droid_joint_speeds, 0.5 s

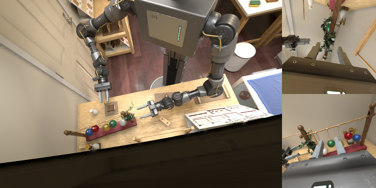R joints 51 56 -95 107 25 -9 -119, 590 -213 291, 77 61 -18, 62 -78 0, 36. L joints 11 20 -53 91 12 6 22, 530 18 193, 76 -65 3, 65 76 0, 56. Torso joints 921. Base. Camera 655 253 1104, -25 -30 -92, -51 85 -14

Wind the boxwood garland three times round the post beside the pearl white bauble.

[0.00, 0.00, 0.00, -0.01, 0.00, 0.00, 0.00, 0.67, -0.21, 0.20, 0.04, 0.49, 0.08, -0.37, -0.09, 0.49, 0.000, 0.000, 0.000, 0.000]
